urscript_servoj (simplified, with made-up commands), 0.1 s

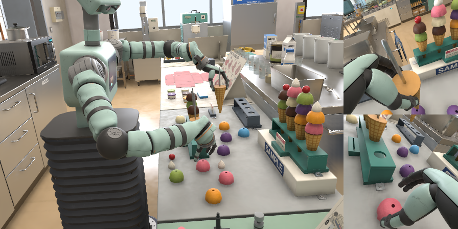R joints 25 61 -29 99 113 -68 0, 434 -249 862, -27 26 -93, 71 70 -1, 64, tips 13 1 105, 18 77 105, 3 77 105. L joints 84 38 -66 102 72 -88 130, 544 -24 1053, 9 -43 -90, -98 -19 -1, 41, tips 14 -10 105, 18 -65 106, 4 -63 106. Torso joints 273. Base. Camera 317 -1215 1398, 1 94 -35, 100 -3 -6
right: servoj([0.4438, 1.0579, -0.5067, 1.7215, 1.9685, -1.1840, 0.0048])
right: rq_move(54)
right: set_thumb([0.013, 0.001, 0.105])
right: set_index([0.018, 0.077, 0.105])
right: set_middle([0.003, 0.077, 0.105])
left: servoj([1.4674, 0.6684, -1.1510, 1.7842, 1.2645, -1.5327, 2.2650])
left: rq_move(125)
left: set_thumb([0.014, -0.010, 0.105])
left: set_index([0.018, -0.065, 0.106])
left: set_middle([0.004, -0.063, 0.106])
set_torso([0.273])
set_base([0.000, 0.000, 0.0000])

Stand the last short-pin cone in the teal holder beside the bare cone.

right: rq_move(53)
right: set_thumb([0.013, 0.001, 0.104])
right: set_index([0.018, 0.078, 0.105])
right: set_middle([0.003, 0.078, 0.105])
left: servoj([1.4943, 0.6041, -1.1708, 1.8609, 1.2854, -1.5986, 2.3512])
left: rq_move(172)
left: set_thumb([0.015, -0.025, 0.102])
left: set_index([0.018, -0.055, 0.104])
left: set_middle([0.004, -0.058, 0.104])
set_base([0.000, 0.000, -0.0001])
